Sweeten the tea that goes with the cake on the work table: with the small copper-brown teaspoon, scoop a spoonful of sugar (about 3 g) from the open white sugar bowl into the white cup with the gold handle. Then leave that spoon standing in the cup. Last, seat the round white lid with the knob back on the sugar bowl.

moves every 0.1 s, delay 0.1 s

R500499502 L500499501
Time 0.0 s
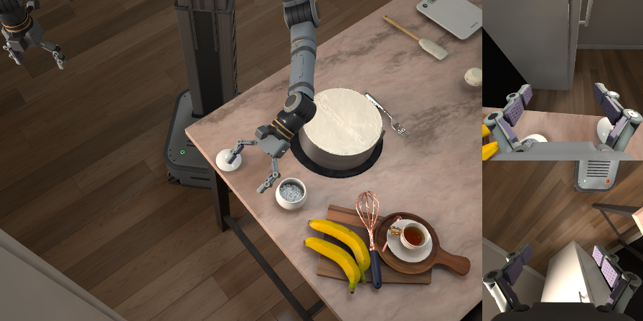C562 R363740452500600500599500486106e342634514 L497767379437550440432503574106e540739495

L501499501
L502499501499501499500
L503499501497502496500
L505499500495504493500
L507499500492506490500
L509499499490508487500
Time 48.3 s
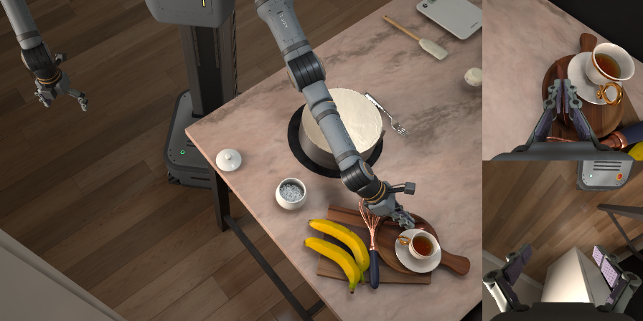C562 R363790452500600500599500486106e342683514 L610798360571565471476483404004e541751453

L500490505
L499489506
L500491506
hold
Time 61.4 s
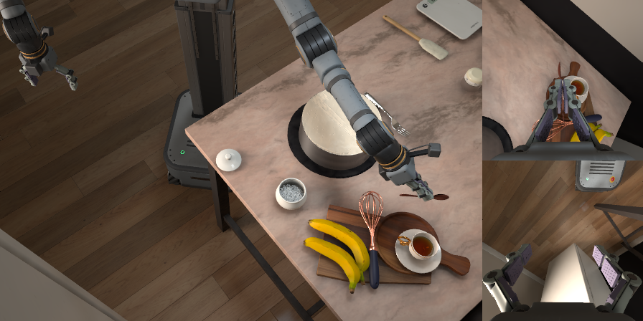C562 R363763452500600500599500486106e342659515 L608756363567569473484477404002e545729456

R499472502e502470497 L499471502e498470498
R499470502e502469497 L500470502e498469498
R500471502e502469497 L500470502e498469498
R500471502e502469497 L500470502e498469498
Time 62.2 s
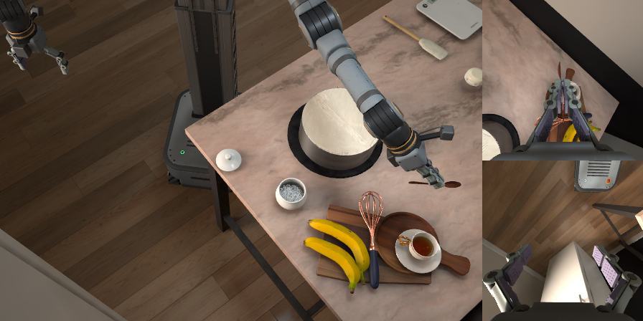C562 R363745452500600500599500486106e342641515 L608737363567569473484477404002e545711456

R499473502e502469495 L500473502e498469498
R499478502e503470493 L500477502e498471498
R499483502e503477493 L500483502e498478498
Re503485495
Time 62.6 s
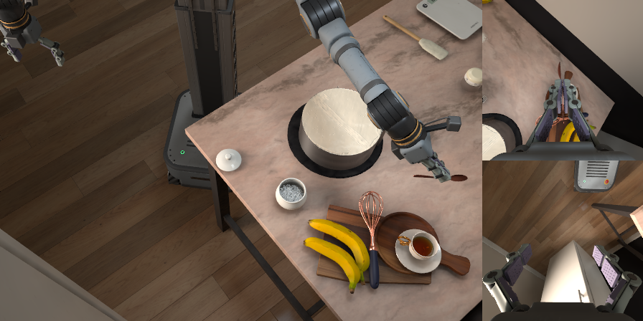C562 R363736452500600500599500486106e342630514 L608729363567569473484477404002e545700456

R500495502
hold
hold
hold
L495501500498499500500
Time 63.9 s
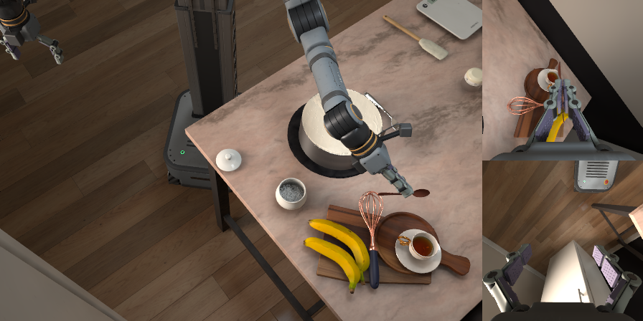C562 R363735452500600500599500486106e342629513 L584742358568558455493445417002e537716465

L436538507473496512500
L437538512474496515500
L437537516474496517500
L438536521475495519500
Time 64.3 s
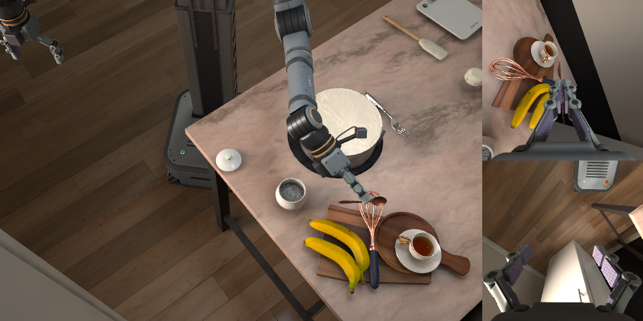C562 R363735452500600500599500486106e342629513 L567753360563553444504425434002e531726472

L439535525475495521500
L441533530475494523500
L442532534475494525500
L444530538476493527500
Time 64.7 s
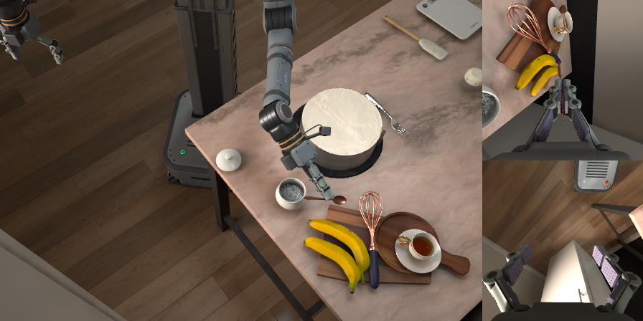C562 R363735452500600500599500486106e342628513 L545766369554550432530413460002e522737490

L446527541476493529500
L451523542478492529500
L458519540480492527500
L469514532485494522500
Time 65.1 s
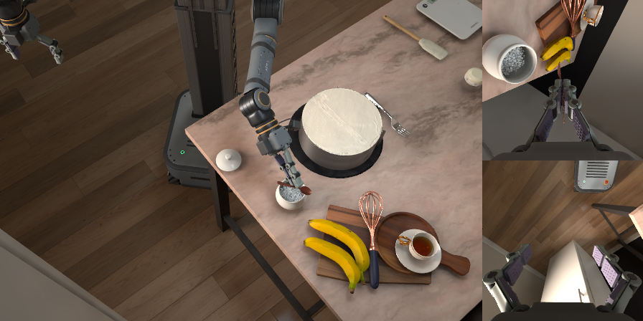C562 R363735452500600500599500486106e342628513 L530773381545547424555418482002e516741502

L479510523489495516500
L489505513
L496502506497499505500
L499500502
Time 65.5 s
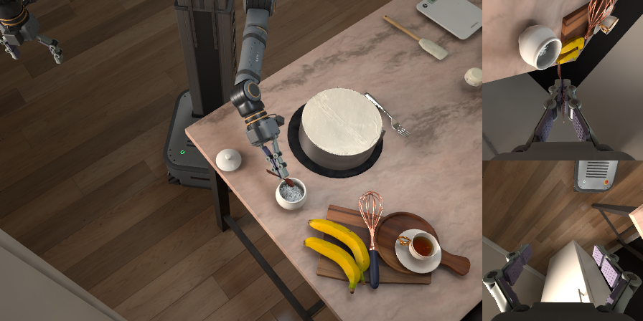C562 R362735452500600500599500486106e342628513 L523776388542546421569428495002e510742513

hold
L501499501
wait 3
L502500500
hold
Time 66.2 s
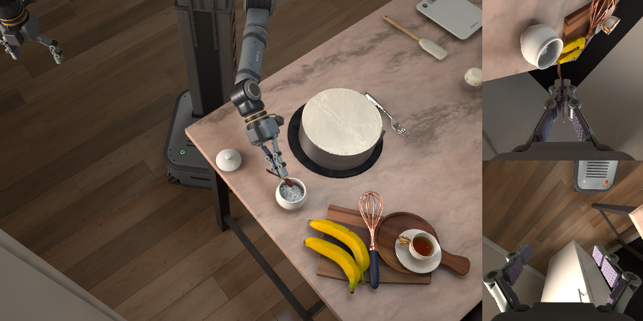C562 R363735452500600500599500486106e342628513 L523777388541546421570429495002e511742513

hold
hold
hold
L504504501500500504500
L507510501500500508500
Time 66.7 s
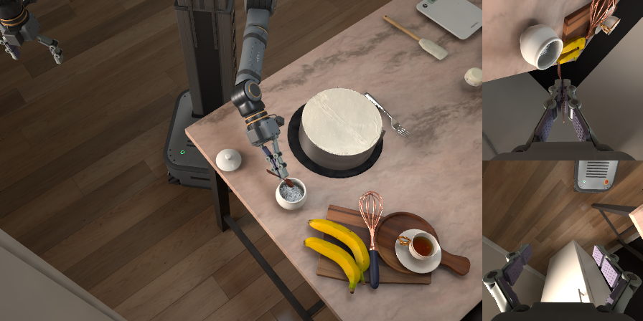C562 R363735452500600500599500486106e342628513 L523777388541546421570429495002e511742513

L511519500501500515500
L513525500501500519500
L514525500502500521500
L513521500501500520500
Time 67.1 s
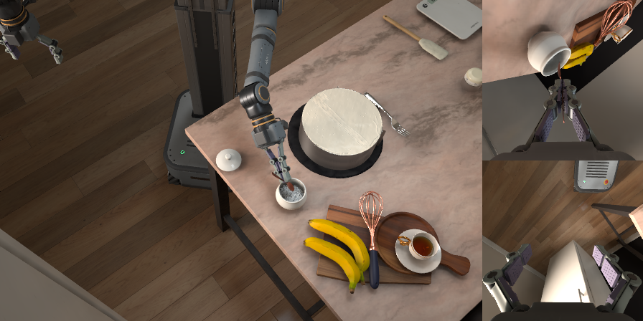C562 R362735452500600500599500486106e342628513 L526783387533552421580440494002e516742512

L510516500501500516500
L507511501501500512508
L504506501
hold
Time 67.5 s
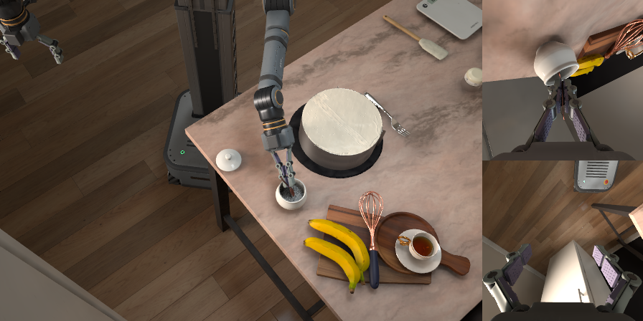C562 R363735452500600500599500486106e342628513 L529788387523558422589456494013e525741511

hold
hold
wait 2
L500498502
L500496503
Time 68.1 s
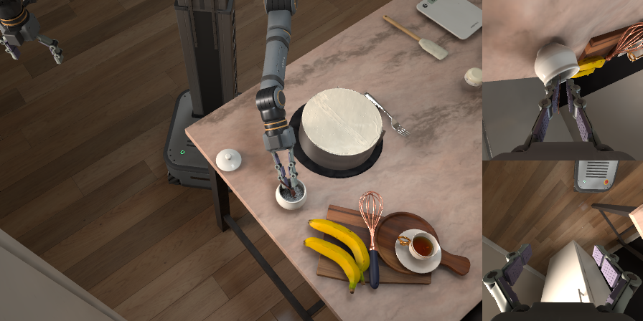C562 R363735452500600500599500486106e342628513 L529789387523559422590456493014e526741511

L499491507
L497486510500500500512
L493483512499500497500
L488485511498500493500
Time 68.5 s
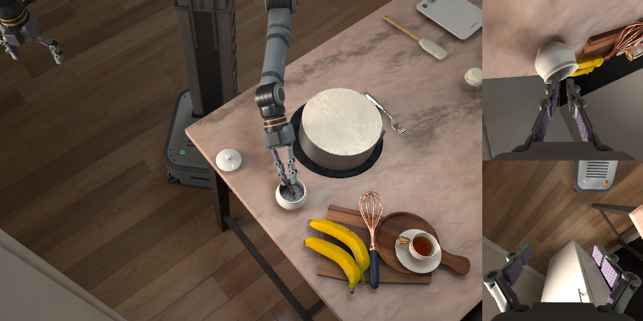C562 R363735452500600500599500486106e342628513 L528785389523558422589456493014e526741514

L480491508498501486500
L474498504497501480500
L469502501497501477500
L467503499496501476500
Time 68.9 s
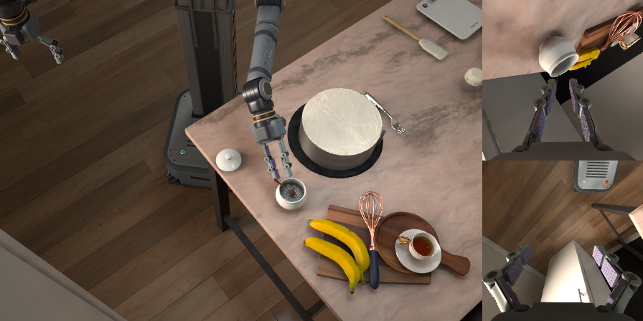C562 R363735452500600500599500486106e342628513 L521784391533551421580440494026e514742516

L470503500497502479500
L476502500497502483500
L486500500498501489500
hold
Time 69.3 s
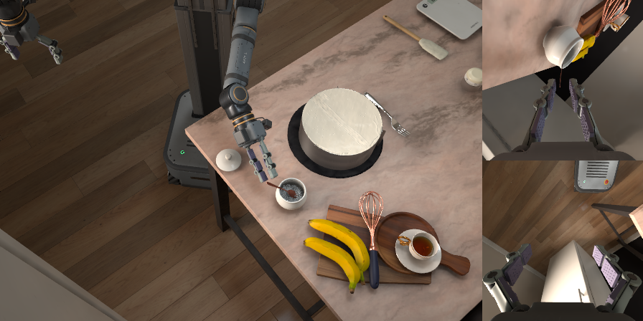C562 R362735452500600500599500486106e342628513 L512785391541541419566425495026e502742516

L499499501
hold
hold
hold
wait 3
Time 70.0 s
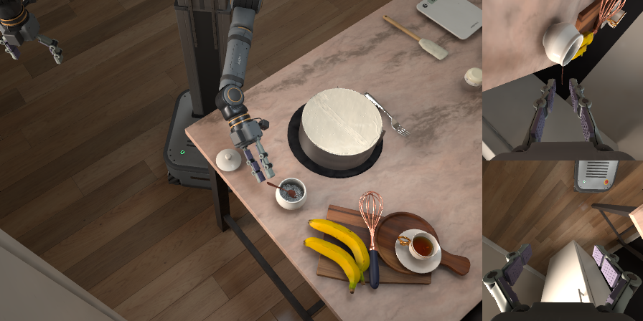C562 R362735452500600500599500486106e342628513 L512785391542540418565424496026e501742515

hold
hold
hold
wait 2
L503501498500501500500
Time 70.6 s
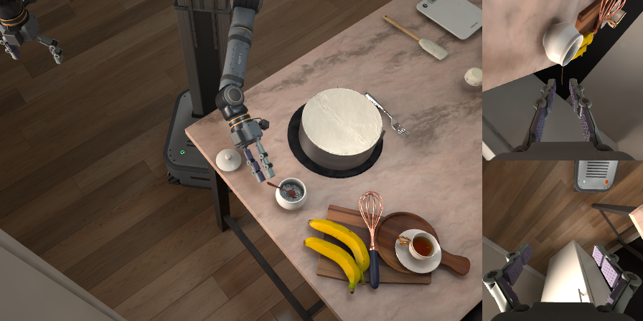C562 R362735452500600500599500486106e342628513 L512785391542540418565424496026e501742515

L505502494
L507505489500502500500
L508506487500502500474
L507506488500502500500
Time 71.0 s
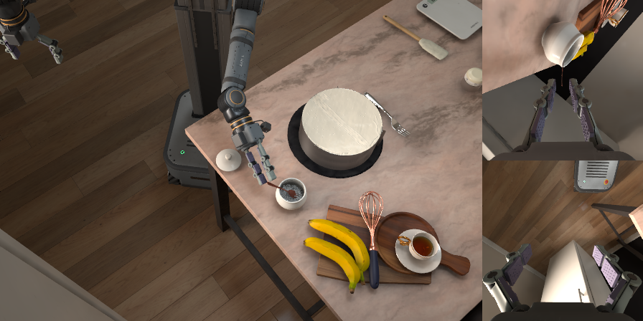C562 R362735452500600500599500486106e342628513 L513786388540540418564424495026e503742513

L506504492
hold
hold
hold
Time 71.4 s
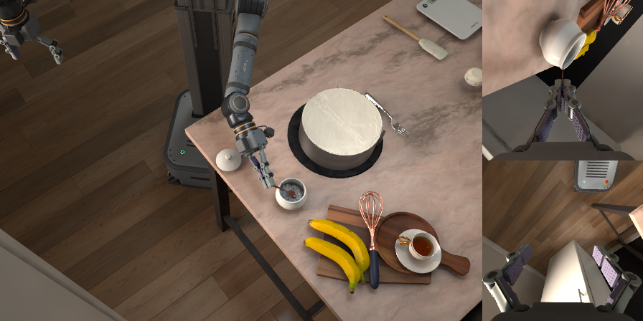C562 R363735452500600500599500486106e342628513 L515787386540540417564424494001e505742510

hold
hold
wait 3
L501496502500502503500
L500491504501504507500
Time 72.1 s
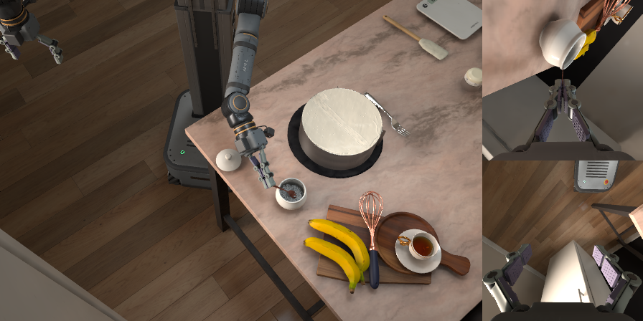C562 R362735452500600500599500486106e342628513 L515787386539540417564424494001e505742510

L500485507502507513500
L499480508502509517500
L501482508502510519500
L504487506502510518500
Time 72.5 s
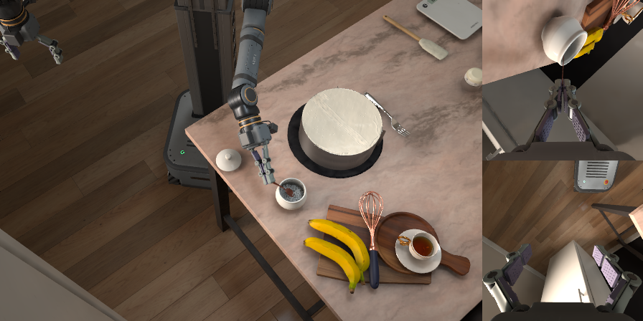C562 R362735452500600500599500486106e342628513 L514783388528546416573433487001e509742514

L507496504502509515500
L510503503503508512500
L509506502501506506500
L507508502500506500500
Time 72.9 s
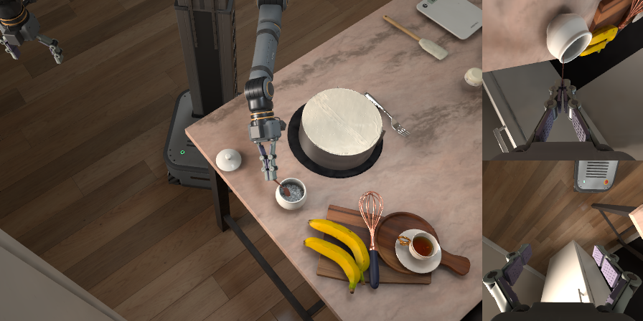C562 R363735452500600500599500486106e342628513 L517782389511552415581447477001e522741517

L504509503498504494500
L502509503497503489500
L501509502496502487500
L501509501495501485500
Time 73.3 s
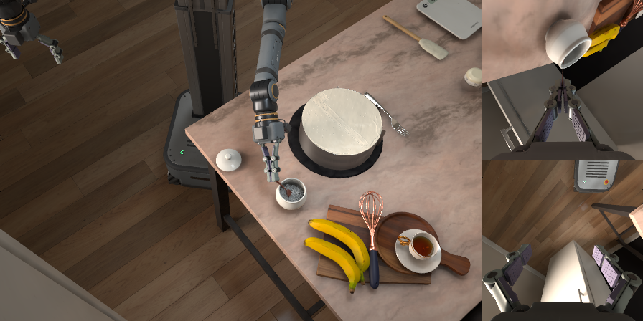C562 R363735452500600500599500486106e342628513 L518785389511550414577441476001e523741518

L502509501495500485500
L502509501495500484500
L502508501495500485500
L501507501495500485500
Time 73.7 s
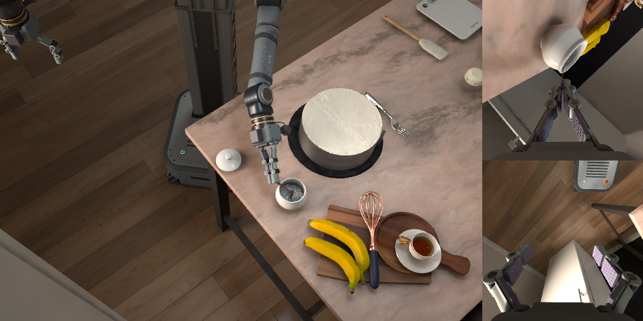C562 R363735452500600500599500486106e342628513 L518788389519541411564426479001e517742518

L501505501495500485500
L500504501495500484500
L499504501496500484500
L497503501496500484500
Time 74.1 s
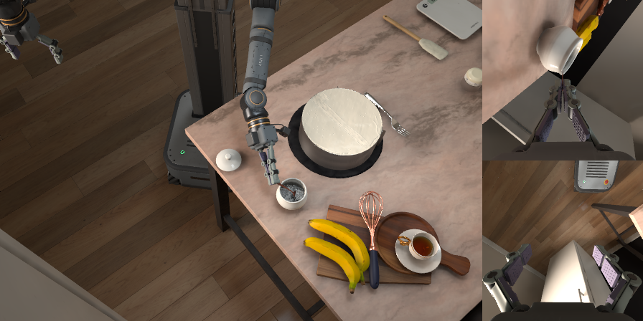C562 R362735452500600500599500486106e342628513 L518790390525532409550415484001e514742517

L496502502496500485500
L495502503496500485500
L493501503495500485500
L492501503495500485500
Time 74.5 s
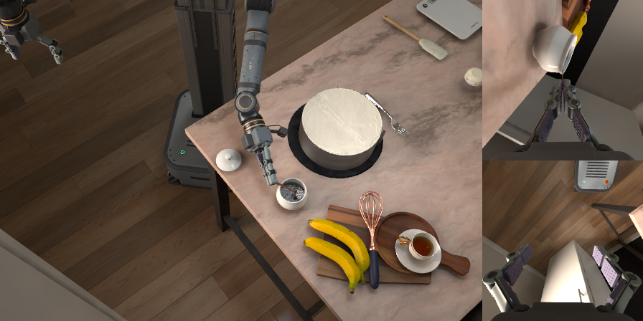C562 R363735452500600500599500486106e342628513 L517791390530524408537408488001e511742516

L491500503495500485500
L491499504495500485500
L491495504495500485500
L492489504495501485500
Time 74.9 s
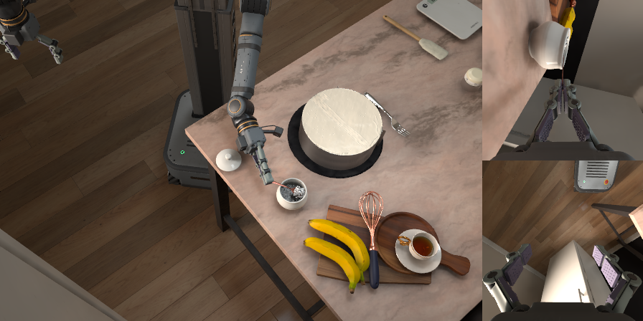C562 R362735452500600500599500486106e342628513 L514791391533514407521403493001e507742514

L493481503495501485500
L494477503495500485500
L496477502495500487500
L497481502496500489500
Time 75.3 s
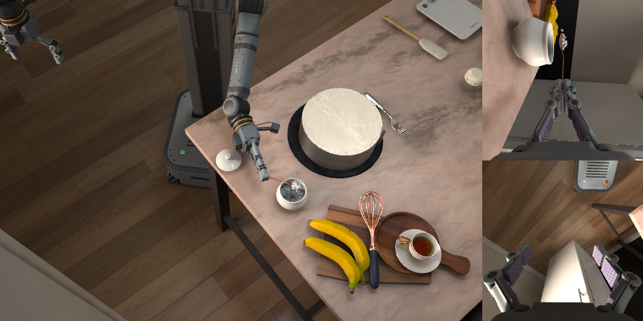C562 R362735452500600500599500486106e342628513 L511785392534502406503400499001e505742514

L499487501
L500493501
hold
hold
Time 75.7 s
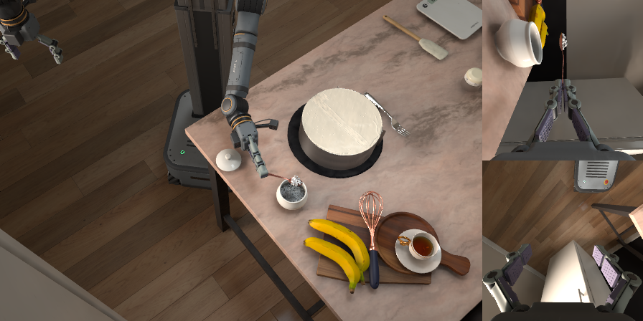C562 R362735452500600500599500486106e342628513 L511782392534498406497400501001e504742514

hold
hold
L502498500
L504497499
L507495497500499500500
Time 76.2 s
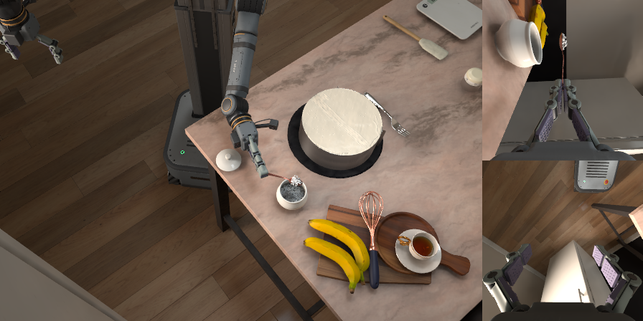C562 R362735452500600500599500486106e342628513 L511782392534498406497400501001e504742514

L510494496
L513491494500498500500
L517489492
L520486489500498500500
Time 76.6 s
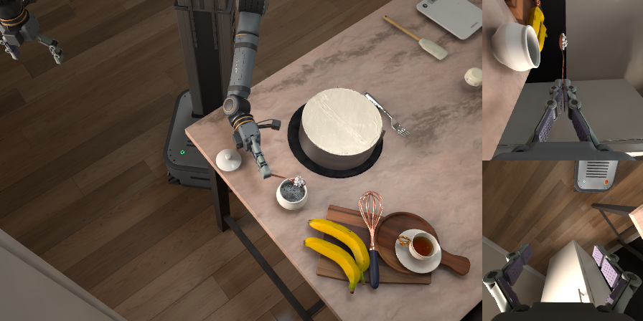C562 R362735452500600500599500486106e342628513 L513780390535498406497400501001e506742514

L523484487500497500500
L526482485500497500500
L528481484500497500500
L529481484500497500500
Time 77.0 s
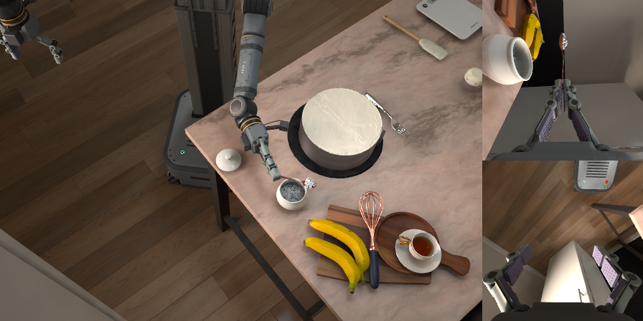C562 R362735452500600500599500486106e342628513 L520775385538498407497400501001e511742511

L530480484500496500500
L530479484
L530480484500496500500
L530480484
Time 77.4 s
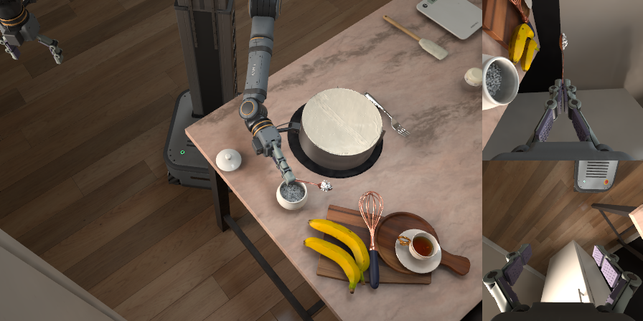C562 R363735452500600500599500486106e342628513 L529770380540498409497400500001e515742508

L530480483500496500500
L530480483
L530480483500496500500
L530480484
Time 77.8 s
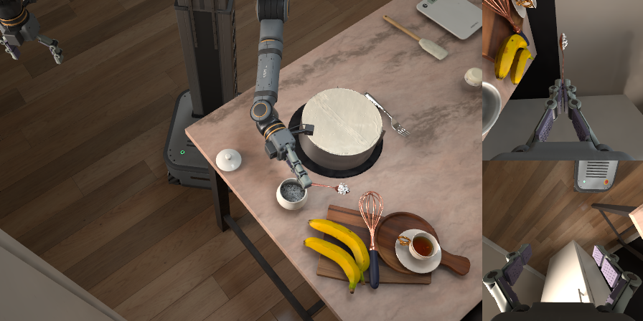C562 R363735452500600500599500486106e342628513 L538764375544498410497400500001e520741504

L529480484500496500500
L530480484
L530480484500496500500
L530480484500496500500
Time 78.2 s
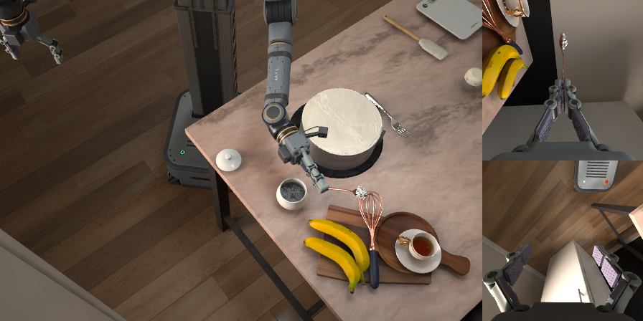C562 R363735452500600500599500486106e342629513 L548757368547498412497400500001e527738497

L530480484
L529479484500497500500
L529479484500497500500
L529480484500496500500
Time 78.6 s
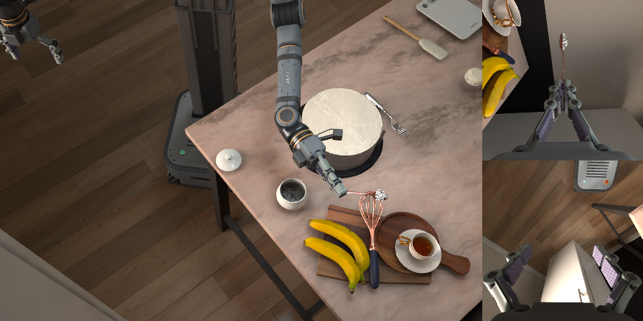C562 R363735452500600500599500486106e342629513 L558751363550498413497400500001e531736491

L530480484
L530480484500496500500
L530480484
L529479484500497500500
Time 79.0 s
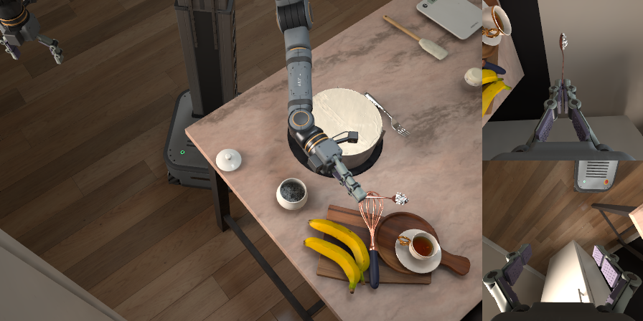C562 R363735452500600500599500486106e342629513 L567745357553498415497400500001e535732485

L529480484500497500500
L529479484500496500500
L529480485
L528480485500497500500
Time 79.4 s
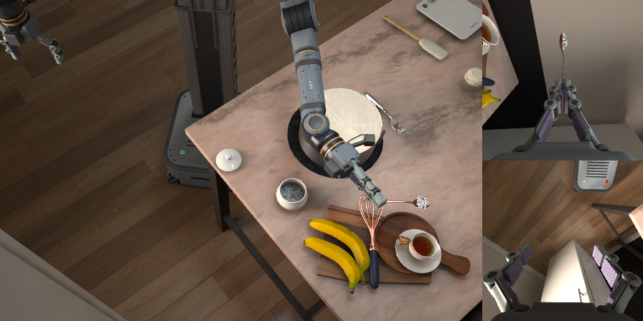C562 R363735452500600500599500486106e342629513 L575740352556498417497400500001e537728480

L526482486500497500500
L523484488
L520486490500497500500
L517487492
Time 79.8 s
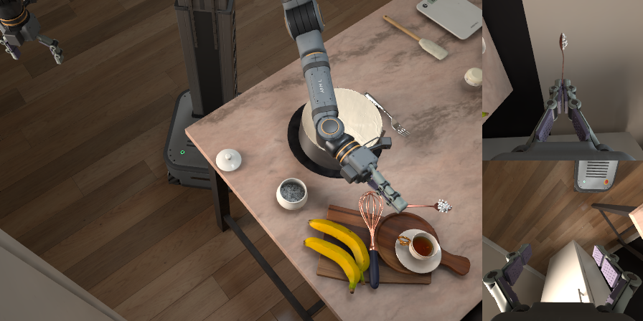C562 R363735452500600500599500486106e342629514 L584735347558498419497400500001e538723473

L514489494
L510491496
L506494498500499500500
L503496500
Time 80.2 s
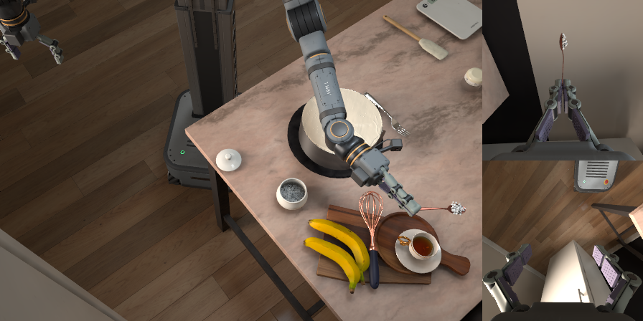C562 R363735452500600500599500486106e342629514 L589731344560498420497400500001e539719468

L501497501
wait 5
L499498502
hold
L499498503
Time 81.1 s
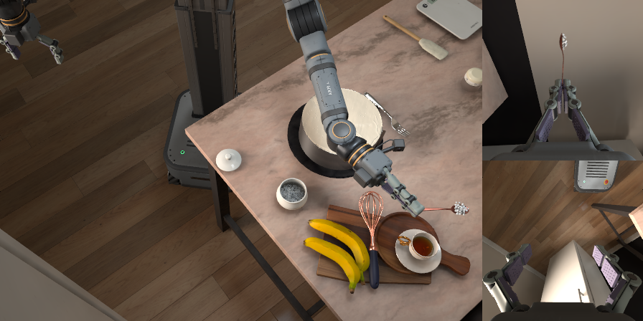C562 R363735452500600500599500486106e342629514 L589731343560498420497400500001e539718468

hold
hold
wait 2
R499502502e502502498 L499501502e499502498
R499508502e502508498 L499507502e499508498
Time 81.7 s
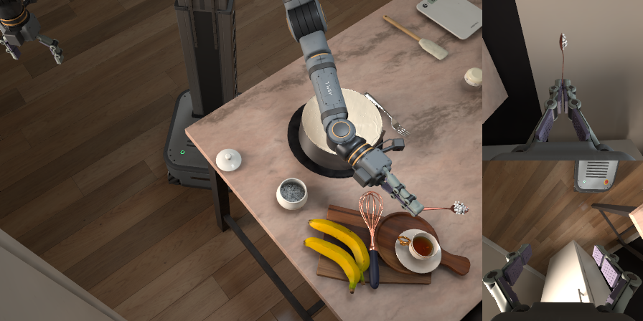C562 R363735452500600500599500486106e342629514 L589731344560498420497400500001e539719468

R499517502e502516498 L499516502e499516498
R500525502e502522496 L500524501e498522497
R500532502e503526494 L500531501e498526496
R500534502e503528493 L500533501e497527496
